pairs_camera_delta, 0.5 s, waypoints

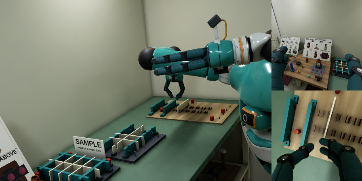R 202 27 1730, 7 88 47, 97 5 -23, 11, tips 0 -15 145, 12 14 146, -12 14 147. L 66 -64 742, -96 12 25, 22 -19 96, 126, tips 0 75 145, 12 -74 147, -12 -74 147. Base. Camera 1394, -11 -96 -25

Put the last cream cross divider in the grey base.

R: position x=+55 y=-11 z=+67 rotation rx=-0.6 ry=+17.0 rz=-0.5 grip=-1 thumb thumb_x=+0 thumb_y=+0 thumb_z=+0 index index_x=+0 index_y=-1 index_z=+0 middle middle_x=+0 middle_y=-1 middle_z=+0 | L: position x=+0 y=-1 z=+0 rotation rx=+0.0 ry=+0.0 rz=-0.1 | base forward=+0 left=+0 turn_left=+0.0
